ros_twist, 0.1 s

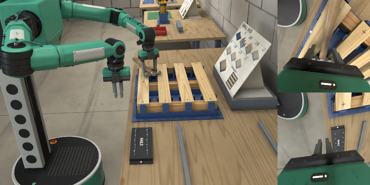R 500 -401 179, 0 0 -100, 100 1 0, 14. L 633 50 103, 1 -1 -100, 92 40 0, 60. Base. Camera 647 -1528 749, -5 89 -45, 100 2 -6

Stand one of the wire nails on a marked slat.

right_twist: {linear: {x: 0.000, y: 0.000, z: 0.000}, angular: {x: 0.00, y: 0.00, z: 0.00}}
right_gripper: {position: 0.014}
left_twist: {linear: {x: 0.003, y: 0.000, z: 0.148}, angular: {x: 0.00, y: 0.00, z: 0.00}}
left_gripper: {position: 0.060}
cmd_vel: {linear: {x: 0.000, y: 0.000}, angular: {z: 0.00}}
